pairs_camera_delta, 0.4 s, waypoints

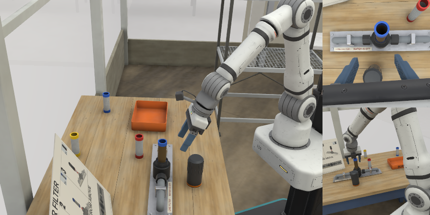R 73 111 1268, -43 80 42, -5 -49 87, 72. Camera 1676, 3 -88 -48

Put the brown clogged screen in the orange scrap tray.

position x=-43 y=-4 z=+8 rotation rx=-0.4 ry=-2.6 rz=+18.9 grip=-10
